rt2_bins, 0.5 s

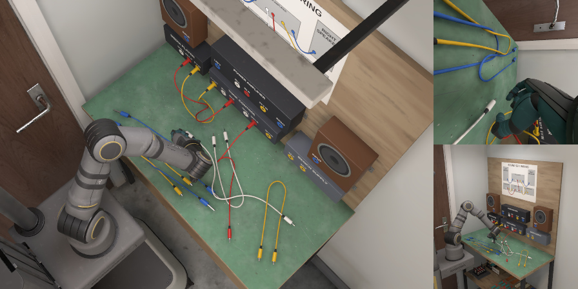R 480 49 41, 63 22 -75, -30 95 2, 18, tips 14 18 91, 14 61 92, 5 36 62. Base. Camera 86 -510 1593, 26 28 -92, 73 -68 0

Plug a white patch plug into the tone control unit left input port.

0 129 128 127 139 166 85 215 128 127 128 128 127 128 128 129 128 128 128 128
